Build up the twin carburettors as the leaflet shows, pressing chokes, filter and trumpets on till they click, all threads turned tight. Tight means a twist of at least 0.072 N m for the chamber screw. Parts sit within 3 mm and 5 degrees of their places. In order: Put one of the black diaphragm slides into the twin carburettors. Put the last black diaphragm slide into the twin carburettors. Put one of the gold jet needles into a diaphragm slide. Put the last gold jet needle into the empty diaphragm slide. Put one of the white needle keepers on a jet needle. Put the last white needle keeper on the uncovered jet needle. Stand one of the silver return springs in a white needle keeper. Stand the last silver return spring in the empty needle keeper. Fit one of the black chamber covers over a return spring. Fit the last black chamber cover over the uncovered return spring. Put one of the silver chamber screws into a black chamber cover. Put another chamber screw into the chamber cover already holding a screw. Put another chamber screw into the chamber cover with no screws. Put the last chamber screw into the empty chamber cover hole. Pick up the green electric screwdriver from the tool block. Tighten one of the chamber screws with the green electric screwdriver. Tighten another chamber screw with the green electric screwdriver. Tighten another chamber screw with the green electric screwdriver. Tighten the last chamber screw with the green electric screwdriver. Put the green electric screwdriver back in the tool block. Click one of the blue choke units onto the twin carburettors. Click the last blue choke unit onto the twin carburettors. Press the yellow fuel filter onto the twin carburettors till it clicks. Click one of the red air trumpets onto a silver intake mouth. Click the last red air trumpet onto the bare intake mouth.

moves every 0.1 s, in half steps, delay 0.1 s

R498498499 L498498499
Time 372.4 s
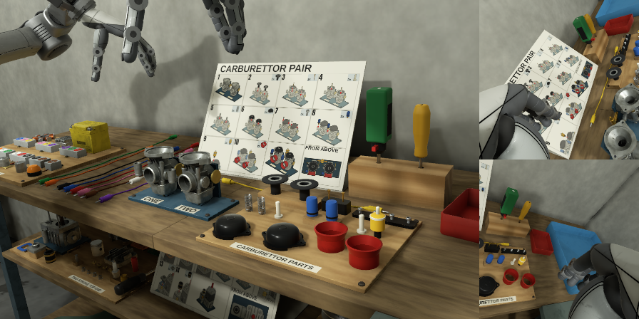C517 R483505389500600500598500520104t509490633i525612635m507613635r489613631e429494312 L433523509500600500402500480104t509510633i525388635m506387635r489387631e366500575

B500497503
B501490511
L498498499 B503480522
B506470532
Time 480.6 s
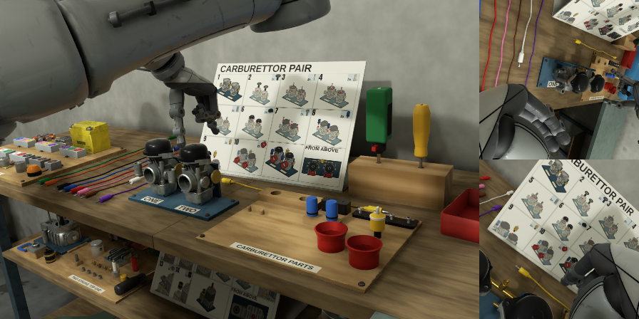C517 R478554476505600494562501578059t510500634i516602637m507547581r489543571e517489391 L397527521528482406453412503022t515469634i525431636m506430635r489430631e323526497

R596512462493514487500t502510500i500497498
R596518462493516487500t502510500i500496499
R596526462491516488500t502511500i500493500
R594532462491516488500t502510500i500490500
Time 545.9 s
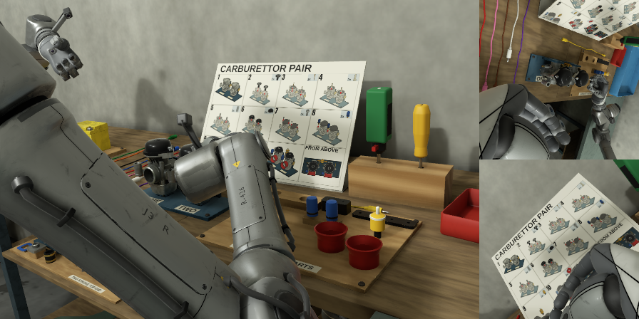C517 R480559473450518585586498551000t518542622i519560624m507548570r489546561e500570333 L397510521528482406453412503022t515469634i525431636m506430635r489430631e324509497

Rt500502499m500499503r500499503
Rt500502499
R501498496t500502499
R501502496505500505500
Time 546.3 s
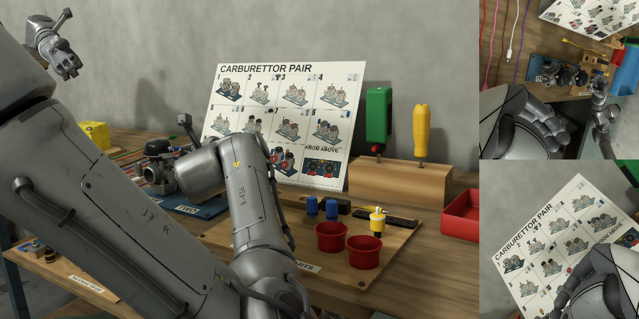C517 R480559472450518585586498551000t518542622i519560623m507547572r489545564e500570333 L397510521528482406453412503022t515469634i525431636m506430635r489430631e324509497

R499504494509500510500e474518496
R499506494512500514500e464526495
R499508494512500516500e462526495
R499506496512500516500e467522498
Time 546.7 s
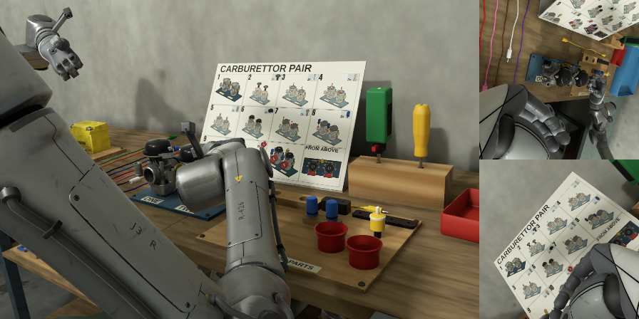C517 R479560472448507585586502552000t518542622i519560623m507547572r489545564e493574331 L397510521528482406453412503022t515469634i525431636m506430635r489430631e324509497

R499506496509500512500
R501502496506500507500
hold
Rt500503499m500500501r500500501
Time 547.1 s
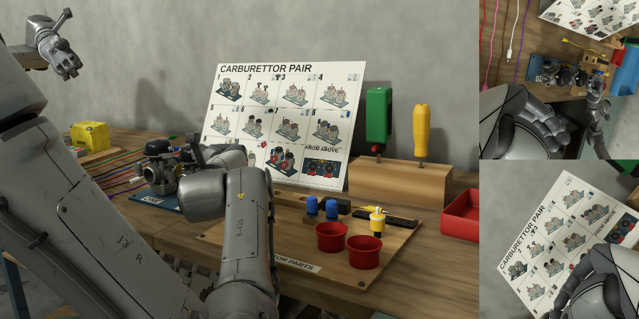C517 R479561472448500585585505552000t518542622i519560623m507547572r489545564e490576331 L397510521528482406453412503022t515469634i525431636m506430635r489430631e324509497

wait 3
R500496498
hold
R500496498
hold
